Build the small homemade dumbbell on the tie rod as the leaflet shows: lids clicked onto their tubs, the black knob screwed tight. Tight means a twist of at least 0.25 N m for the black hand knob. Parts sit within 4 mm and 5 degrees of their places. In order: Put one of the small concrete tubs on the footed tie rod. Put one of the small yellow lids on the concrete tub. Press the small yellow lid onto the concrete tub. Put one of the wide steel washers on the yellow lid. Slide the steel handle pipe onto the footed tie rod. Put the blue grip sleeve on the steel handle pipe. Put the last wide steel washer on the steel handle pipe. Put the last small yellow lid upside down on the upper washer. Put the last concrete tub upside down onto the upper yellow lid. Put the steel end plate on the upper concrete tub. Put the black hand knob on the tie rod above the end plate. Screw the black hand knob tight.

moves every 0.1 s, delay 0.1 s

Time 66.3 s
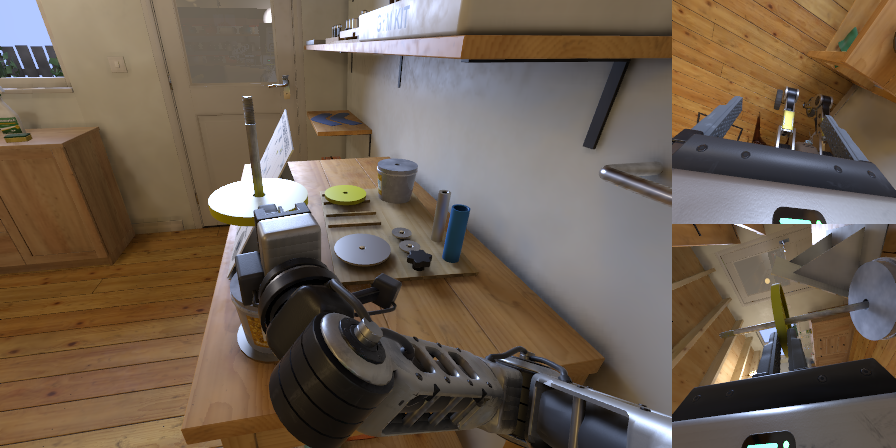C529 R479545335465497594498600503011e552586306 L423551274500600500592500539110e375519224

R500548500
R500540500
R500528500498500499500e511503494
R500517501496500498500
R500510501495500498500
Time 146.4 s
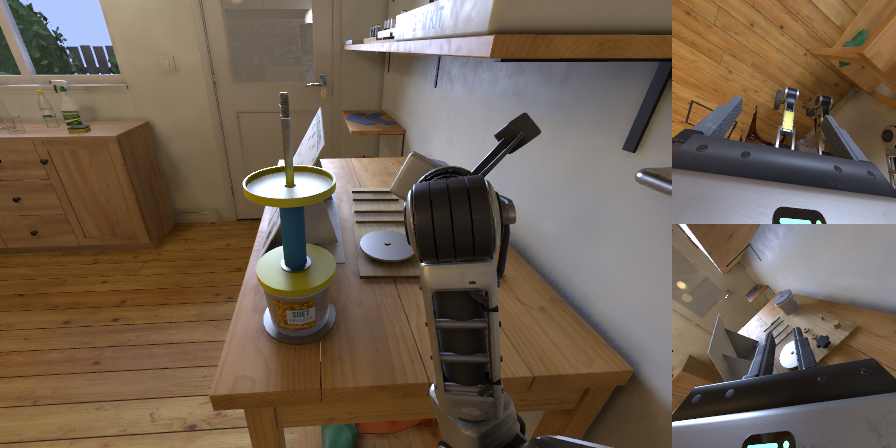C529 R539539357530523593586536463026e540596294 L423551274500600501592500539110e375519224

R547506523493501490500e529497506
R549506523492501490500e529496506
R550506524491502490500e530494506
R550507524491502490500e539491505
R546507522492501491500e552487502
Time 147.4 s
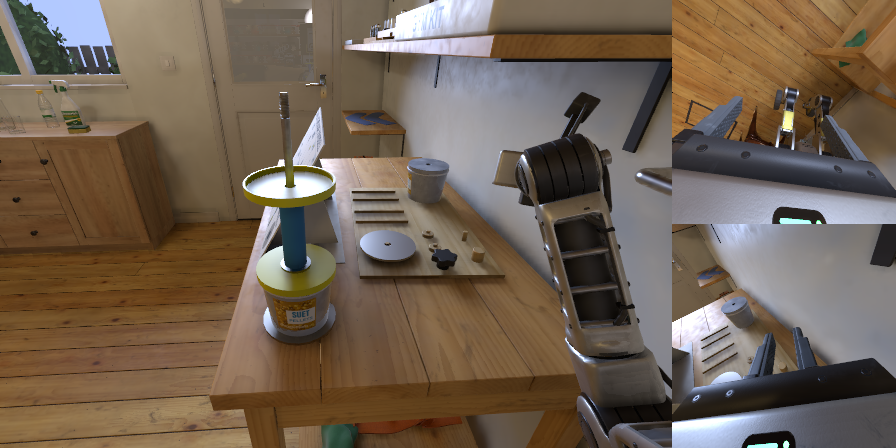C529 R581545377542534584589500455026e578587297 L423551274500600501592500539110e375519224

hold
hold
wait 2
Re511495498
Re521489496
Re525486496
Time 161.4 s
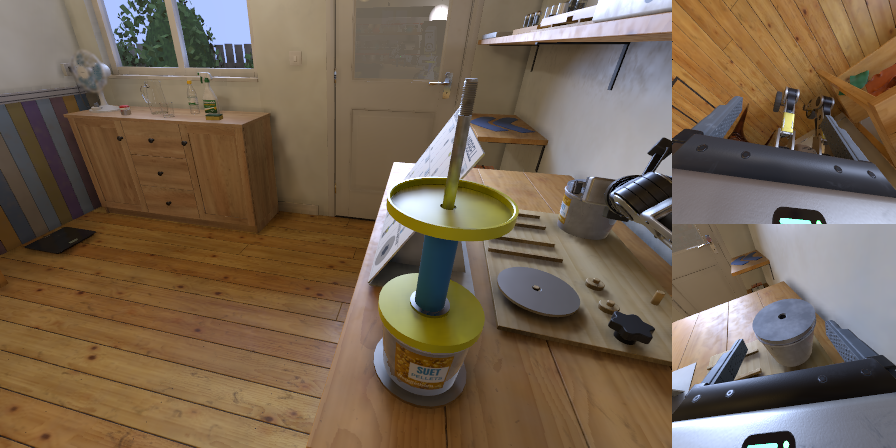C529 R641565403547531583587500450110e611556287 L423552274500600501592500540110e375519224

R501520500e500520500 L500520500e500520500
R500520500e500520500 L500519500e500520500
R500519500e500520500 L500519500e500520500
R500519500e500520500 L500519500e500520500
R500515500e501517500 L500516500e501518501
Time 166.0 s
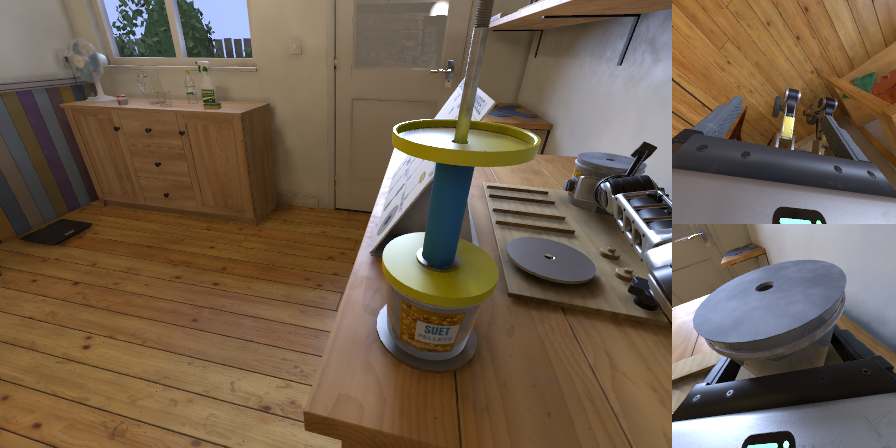C529 R650570420547530583587500451108e593552310 L423551274500600501592500539110e375519224

R500495500e500494500 L500494500e500494500
R500487500e500487500 L500488500e500487500
R500477500e500480500 L500481500e500481500
R500465500e501476500 L499476499e500478500
R500454500e503474499 L499472498e501475501
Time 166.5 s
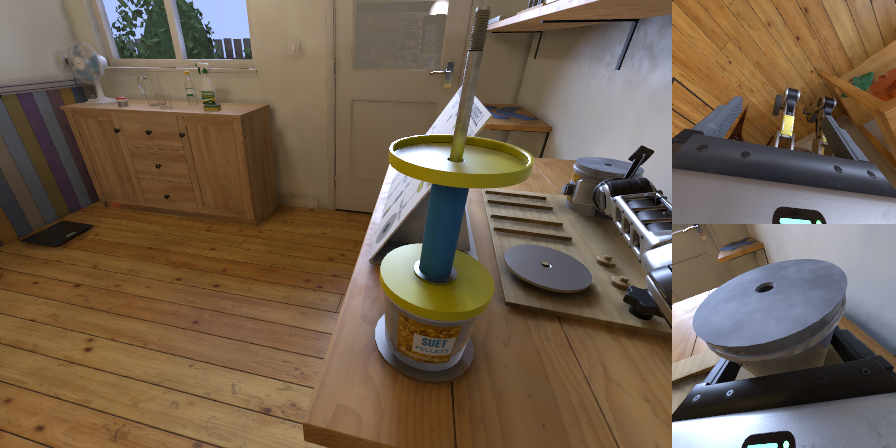C529 R649573420547534582587500450108e592553309 L423550273500600500592500539110e375520223

R499458498e505478497 L498477497e500478500
R499466498e504480497 L499479498e500479500
R499469499e502478499 L499478498e500478500
R499467500e501477500 L499478498e500478500
R499468499e501479499 L498480498e500479500
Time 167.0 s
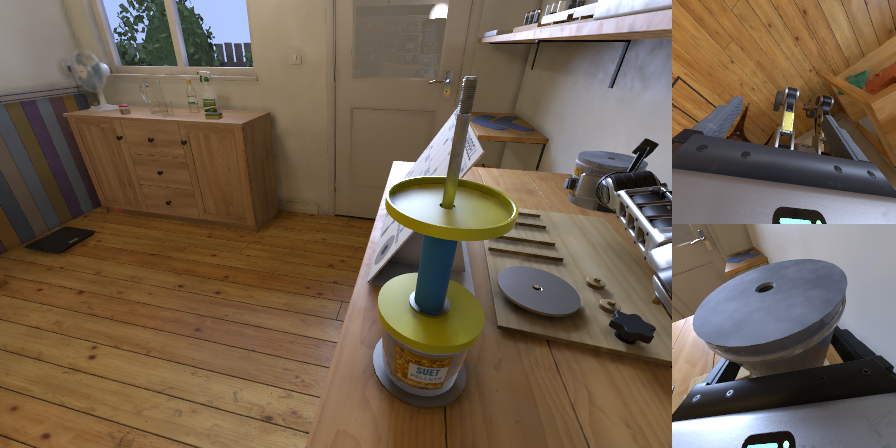C529 R650569420547533582587500450108e593553308 L423548273500600500592500540110e375520224

R499471499e501480499 L498481498e500479500
R499471499e501480499 L499480498e500479500
R498471499e501479499 L499480498e500479500
R498469499503500498500e501478499 L498479498e500479500
R498470499e500478500 L498480498e500479499
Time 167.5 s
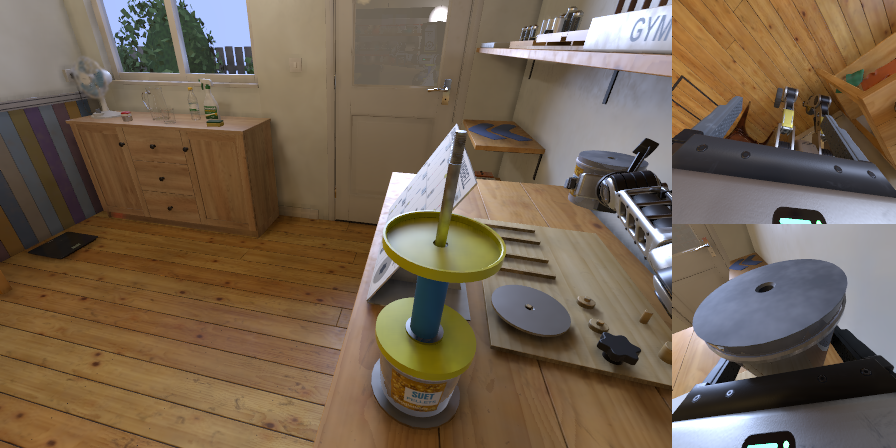C529 R650570420547532582587500450108e593553308 L423549273500600500592500539110e375520224

R498473499e499478500 L499483498e499479499
R498480499502499499500 L499489498e499485499
L498495498
hold
hold
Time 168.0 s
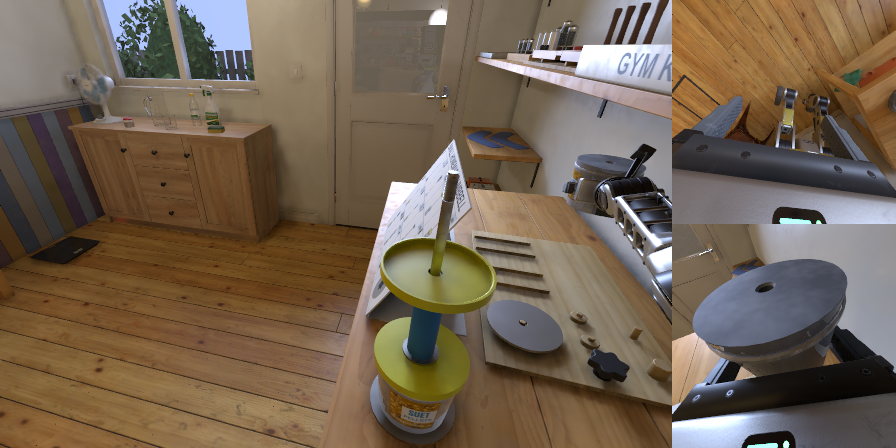C529 R650572420547532582587500451108e593553308 L423551273500600500592500539110e375519223

hold
hold
R491490494504501502500
R482490488506502506500
R472489481508502509500
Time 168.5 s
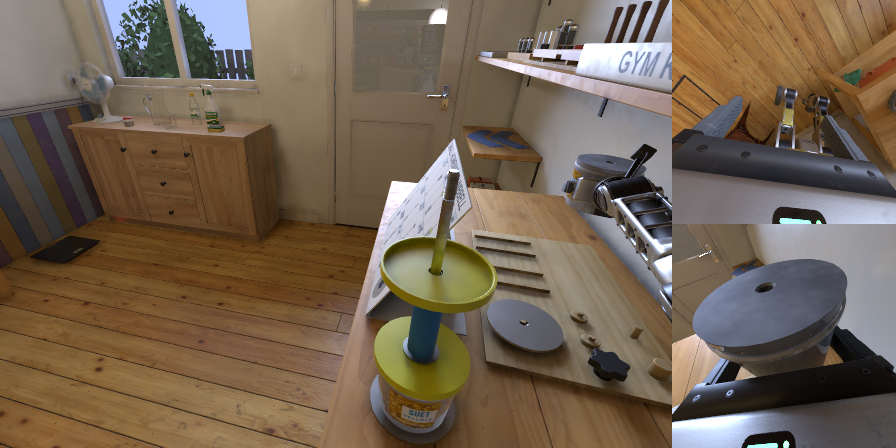C529 R647572418547532582586504449108e595554306 L423551273500600500592500539110e375519223

R466488478509502511500
R462488476508502511500
R462488476508503512500
R462488476508503512500
R462489477508502512500
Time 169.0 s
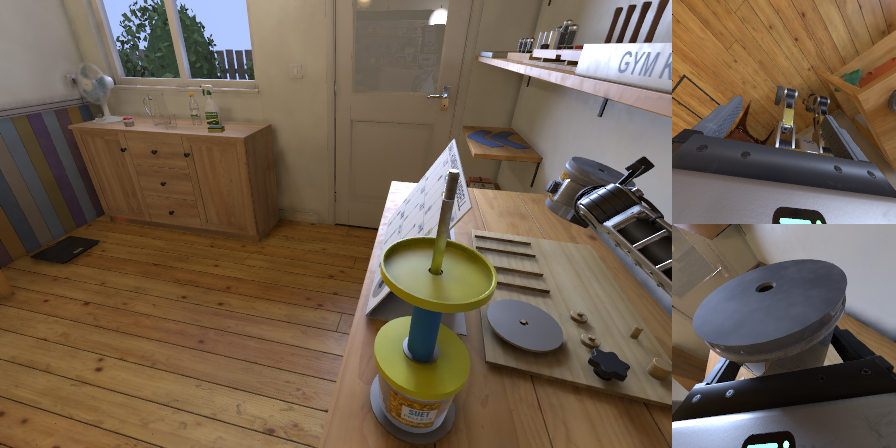C529 R629571407544531584579530447108e605564290 L423551274500600500592500539110e375519224

R462488477508502511500
R461488477508503511500
R460488477508502510500e489524492
R460489478507502510500
R462489479507502510500 L499500498
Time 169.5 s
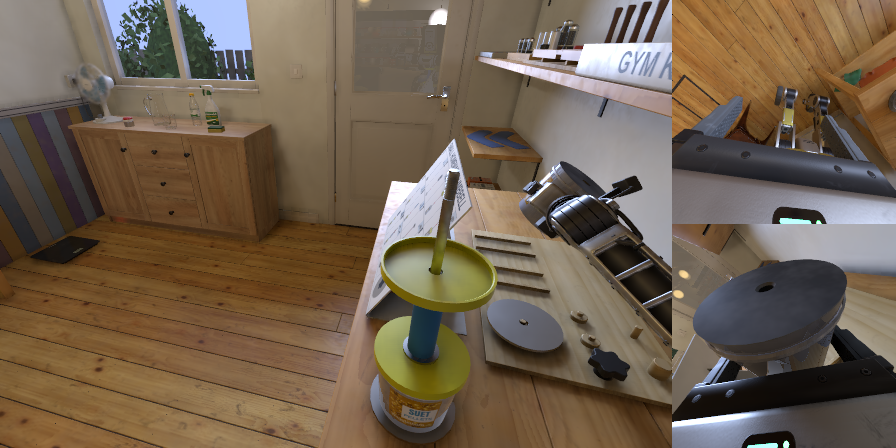C529 R607569395541531586567553449108e603575282 L423550274500600500592500540110e375519224

R463489480507501509500
R471489483505501506500
R481491488504501504500
R491491494
R497492497
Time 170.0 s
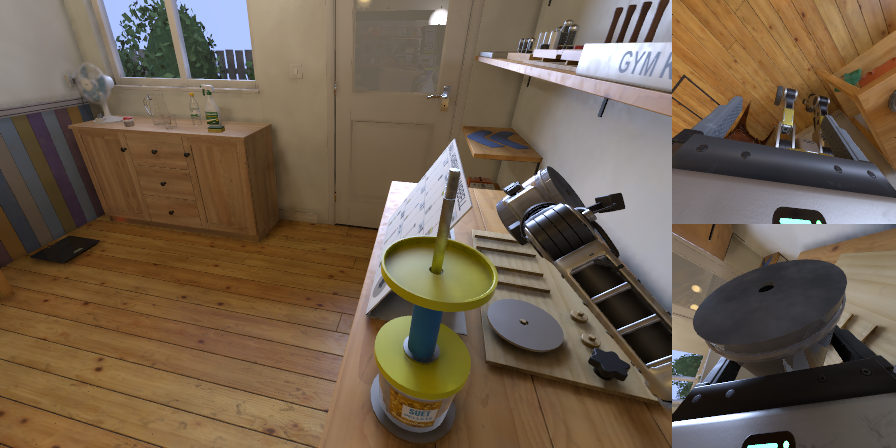C529 R592569387538531587557566451108e597584280 L423550274500600500592500539110e375519224

hold
hold
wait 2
R499492498
R498490497501500498500
hold
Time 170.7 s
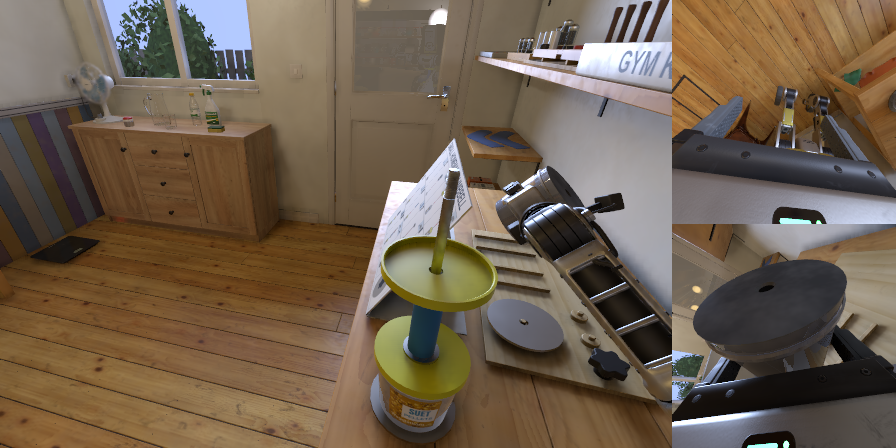C529 R592568387538531587557566451108e597584280 L423550273500600500592500539110e375519224

R498491497
hold
hold
B496500497
B484500489
B469501479
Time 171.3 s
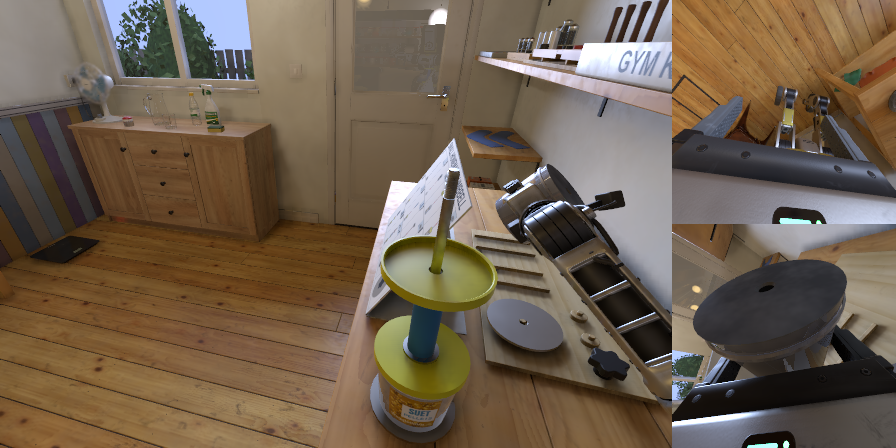C529 R592567387538531587557566451108e597584280 L423550273500600500592500539110e375519223

R503492494 B455501470
B448501465
L500499498 B447501464
R499493498 B453502468
B465501476
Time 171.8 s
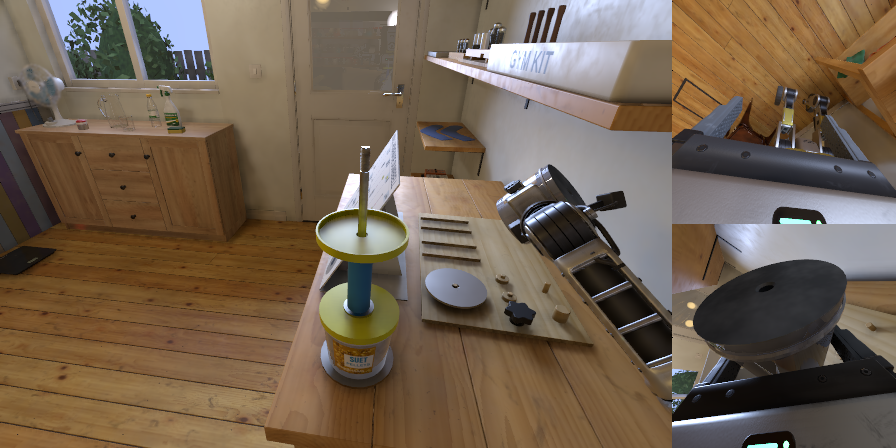C529 R592567387538531587557566451108e597584281 L423550274500600500592500539110e375519224

B481501487
R495494501 L497501500
hold
hold
hold
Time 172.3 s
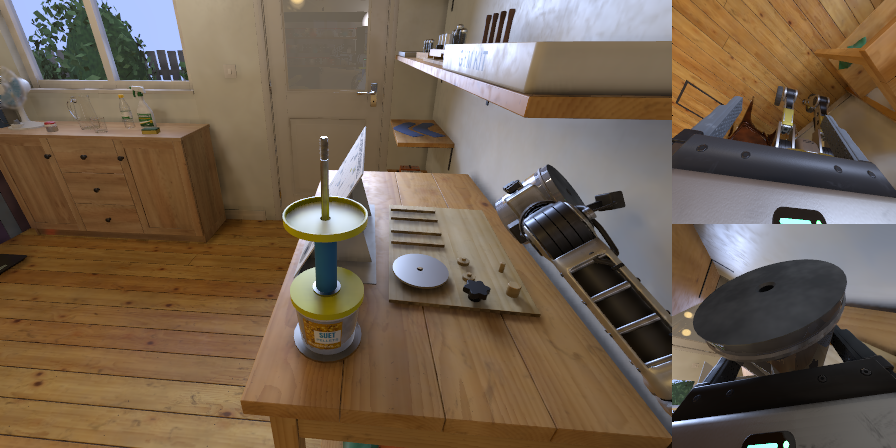C529 R592567387538531587557566451108e597584281 L423550274500600500592500540110e375519223

hold
hold
hold
R492493493504502504500
R483491487507503511500
